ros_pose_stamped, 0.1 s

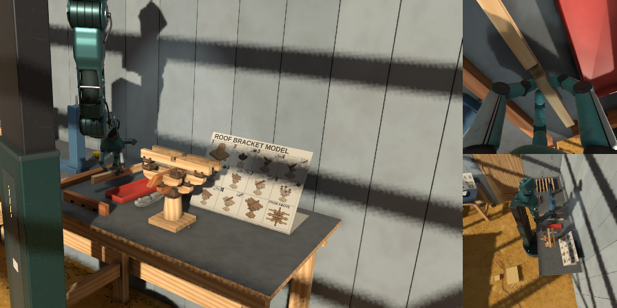R 306 302 62, 1 0 -100, -71 -71 -1, 17, tips 0 -14 150, 22 13 153, -11 6 150. Base. Camera -513 -1314 696, 65 71 -29, 75 -66 7
pose: {position: {x: 0.3064, y: 0.3019, z: 0.0620}, orientation: {x: -0.924, y: 0.382, z: -0.002, w: 0.003}}
gripper: {position: 0.0174}
thumb: {thumb_x: 0.0000, thumb_y: -0.0135, thumb_z: 0.1496}
index: {index_x: 0.0217, index_y: 0.0125, index_z: 0.1525}
middle: {middle_x: -0.0107, middle_y: 0.0062, middle_z: 0.1499}
base: {forward: 0.0000, left: 0.0000, turn_left: 0.000}

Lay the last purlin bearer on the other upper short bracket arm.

pose: {position: {x: 0.3064, y: 0.3019, z: 0.0929}, orientation: {x: -0.924, y: 0.382, z: -0.002, w: 0.002}}
gripper: {position: 0.0024}
thumb: {thumb_x: 0.0000, thumb_y: -0.0099, thumb_z: 0.1479}
index: {index_x: 0.0065, index_y: 0.0034, index_z: 0.1454}
middle: {middle_x: -0.0023, middle_y: 0.0008, middle_z: 0.1453}
